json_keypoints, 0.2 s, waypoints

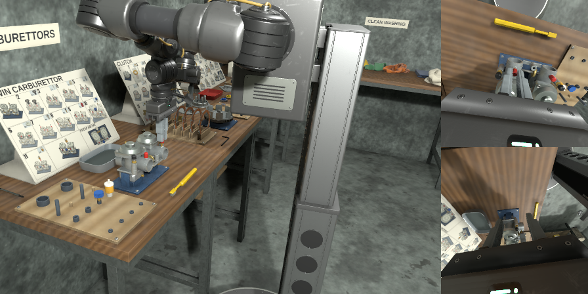R 378 -203 1048, 0 34 -94, -100 0 0, 48. L 378 -23 988, 0 0 -100, 15 99 0, 11. Base. Camera -10 989 1428, 18 -90 -40, -97 -22 6
{"right": {"points": [377.4, -244.1, 1161.2, 412.0, -203.4, 1048.5, 343.6, -203.1, 1048.3]}, "left": {"points": [378.1, -22.5, 1107.5, 379.8, -7.4, 987.5, 375.3, -37.7, 987.5]}, "base": [0.0, 0.0, 0.000]}

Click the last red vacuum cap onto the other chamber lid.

{"right": {"points": [377.1, -244.1, 1160.5, 411.7, -203.3, 1047.8, 343.3, -203.0, 1047.6]}, "left": {"points": [377.9, -22.4, 1097.5, 379.0, -12.7, 977.5, 376.1, -32.5, 977.5]}, "base": [-0.2, 0.0, -0.001]}
